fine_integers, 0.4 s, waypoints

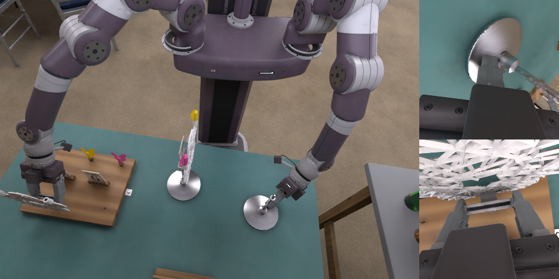R 464 -585 88, 52 -9 -85, -18 -98 0, 65. L 466 110 27, 38 -54 -75, 43 -61 66, 0. Base. Camera 725 -154 829, -54 7 -84, 2 100 6
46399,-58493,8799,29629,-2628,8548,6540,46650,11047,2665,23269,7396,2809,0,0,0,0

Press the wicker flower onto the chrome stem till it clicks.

46579,-58454,10187,29614,-2628,8530,5189,46598,10877,1839,23367,7466,2764,23,5,-2,-1
